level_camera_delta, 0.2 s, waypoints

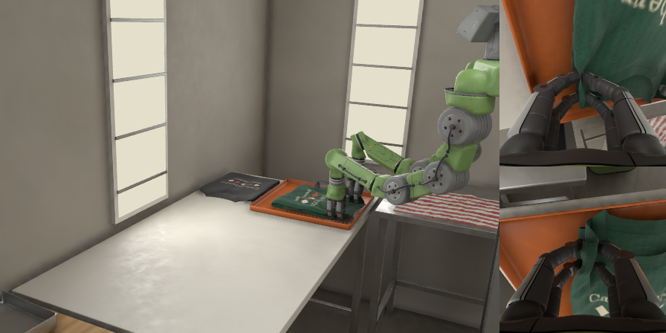R 478 748 2121, -3 100 -5, -50 -6 -86, 0, tips 19 -3 147, 18 13 147, -18 11 148, -18 -6 148. L 373 746 1928, 12 96 25, 41 -28 87, 0, tips 19 6 148, 18 -10 148, -18 -8 148, -18 8 148. Base. Camera 779, 1 28 96, 100 -3 0

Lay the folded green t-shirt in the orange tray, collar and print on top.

R501498501500500500499t500490497i500498496m500501497r500495496 L500499500500500500499t500505497i500501495m500499495r500501495
